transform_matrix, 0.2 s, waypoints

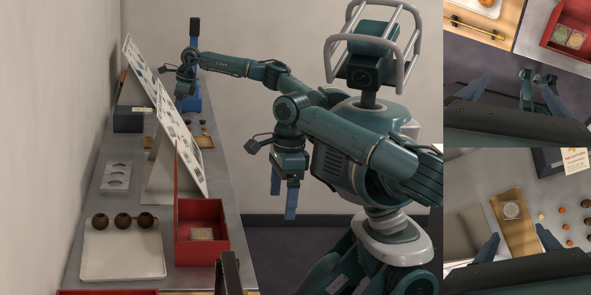R 457 -628 996, 22 -5 -97, -16 -99 2, 75. L 330 299 1076, 1 0 -100, 0 -100 0, 110. Base. Camera 697 1471 1633, -18 -92 -34, -98 18 5
right matrix: 0.963 -0.163 0.216 0.457 -0.156 -0.986 -0.051 -0.628 0.222 0.015 -0.975 0.996; gripper: 0.075
left matrix: 1.000 -0.004 0.015 0.330 -0.004 -1.000 -0.002 0.299 0.015 0.002 -1.000 1.076; gripper: 0.110
base: 0.000 0.000 0.000

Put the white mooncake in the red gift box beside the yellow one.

right matrix: 0.936 -0.257 0.239 0.504 -0.250 -0.966 -0.059 -0.625 0.246 -0.004 -0.969 0.983
